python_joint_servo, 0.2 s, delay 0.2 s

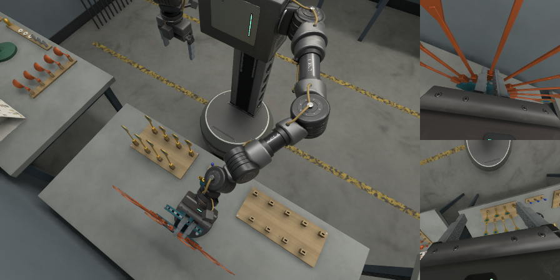R joints 138 13 -100 118 -67 42 -161, 381 -71 414, 0 0 -100, 0 100 0, 110. L joints 92 32 -106 62 -20 -18 -52, 866 303 272, 89 -9 -46, 4 -96 28, 13. Torso joints 694. Base. Camera 841 430 1031, -33 -28 -90, -59 81 -4
right.servo_j([2.414, 0.233, -1.738, 2.058, -1.173, 0.734, -2.805])
right.gripper.move(0.110)
left.servo_j([1.611, 0.553, -1.858, 1.082, -0.341, -0.308, -0.901])
left.gripper.move(0.013)
torso.move(0.694)
base.move(0.000, 0.000, 0.000)

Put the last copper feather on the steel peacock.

right.servo_j([2.414, 0.233, -1.737, 2.059, -1.173, 0.734, -2.803])
left.servo_j([1.578, 0.540, -1.862, 1.072, -0.309, -0.322, -0.910])
left.gripper.move(0.009)
